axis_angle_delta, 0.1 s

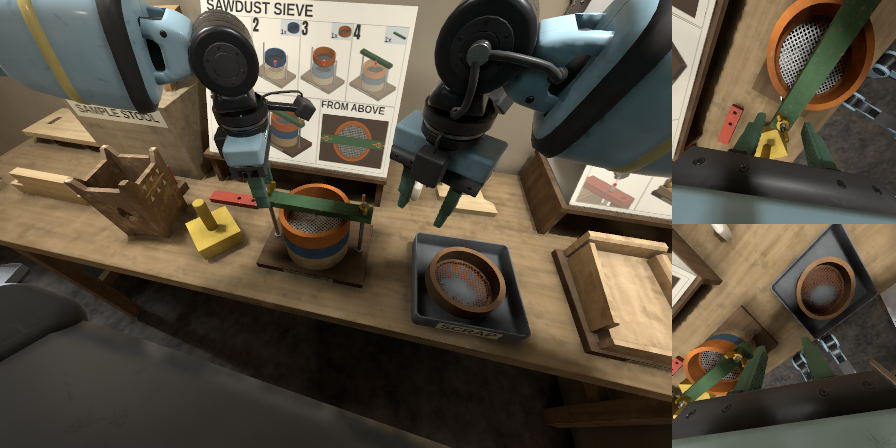R 485 -28 972, 0 0 -100, -40 -91 0, 48. L 492 234 934, 0 0 -100, -94 -35 0, 51. Base. Camera 205 21 1251, 60 17 -78, 28 -96 0

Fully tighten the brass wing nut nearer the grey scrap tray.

right position: 0.3 1.6 0.0; rotation: 0.00 0.00 1.00 2.1
left position: 0.0 0.0 1.5; rotation: -0.41 -0.59 0.70 0.1
base: 0.0 0.0 0.0
